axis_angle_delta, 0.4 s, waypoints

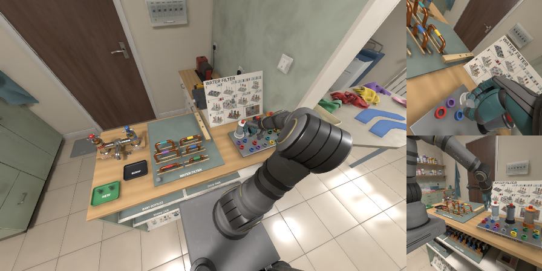R 376 -246 984, 0 1 -100, 98 19 0, 14, tips 13 25 104, 18 53 105, 3 51 105. Base. Head -19 51. Camera 11 134 1546, 60 -20 -78, -32 -95 0

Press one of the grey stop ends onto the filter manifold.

position: -3.2 -9.5 -3.0; rotation: -0.02 0.00 -1.00 8.2; gripper: 0.1; thumb: 0.1 1.4 -0.4; index: -0.1 -0.9 -0.2; middle: 0.0 -0.6 -0.2
base: 0.0 0.0 0.0
head: 0.6 0.1
